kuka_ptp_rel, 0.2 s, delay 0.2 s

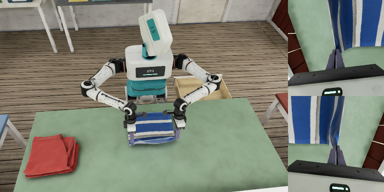R joints 101 36 -97 94 87 -81 -31, 546 -161 921, 24 0 -97, 97 1 24, 4. L joints 99 31 -93 93 85 -84 -27, 546 129 922, 24 0 -97, -97 -1 -24, 4. Torso joints 302. Base. Camera 1225 -173 2125, -65 8 -75, 11 99 1

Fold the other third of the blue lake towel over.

R: PTP_REL {A1 0.12, A2 0.06, A3 0.11, A4 0.29, A5 0.01, A6 -0.15, A7 0.21}
R: GRIP(3.1)
L: PTP_REL {A1 0.07, A2 0.08, A3 0.06, A4 0.39, A5 -0.02, A6 -0.08, A7 0.30}
L: GRIP(0.0)
